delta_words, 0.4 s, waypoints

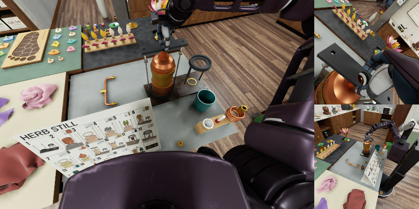R 26 251 407, 1 100 1, -33 0 95, 36, tips 12 13 104, 20 62 105, 5 62 105, -8 36 47, -18 35 43. Base. Camera 578, 0 88 47, 100 0 0

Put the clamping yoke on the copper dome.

R down 14 tipaway 0 close 15t502524494i499487497m499489497r500500500l500500500 B500500500
